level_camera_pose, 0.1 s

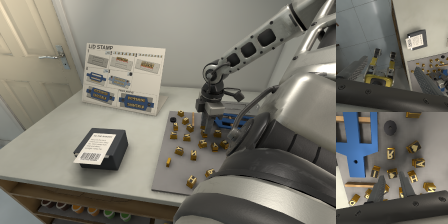R 139 362 421, 0 100 0, 12 0 -99, 33. L -271 2 155, 0 100 0, 58 0 82, 110. Base. Head -55 35. Camera 1277, 0 58 82, 100 0 0
R535591355500600500512500401033 L432500289500600500558500582110 B500500500 E500500

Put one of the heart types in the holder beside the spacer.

hold
